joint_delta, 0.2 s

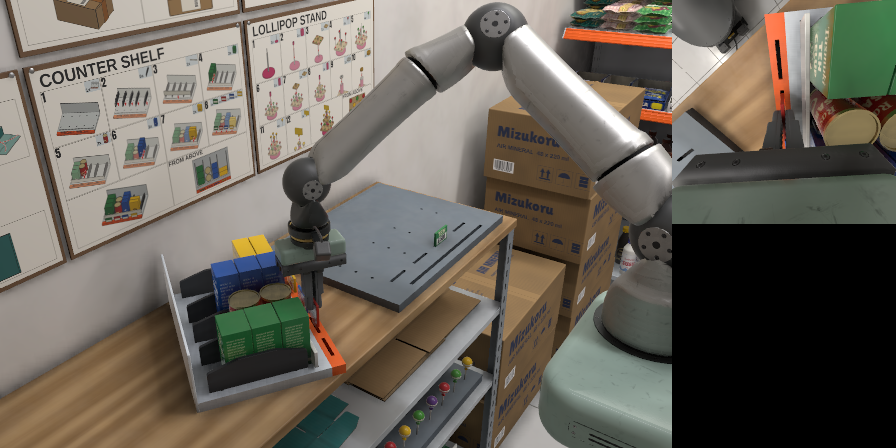R joints 13 50 48 100 -46 52 -93, 537 192 69, 0 1 -100, 52 85 0, 4. Torso joints 579. Base. Camera -77 885 688, 56 -69 -45, -79 -61 -3

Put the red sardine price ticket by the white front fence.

R498504498501496496499496
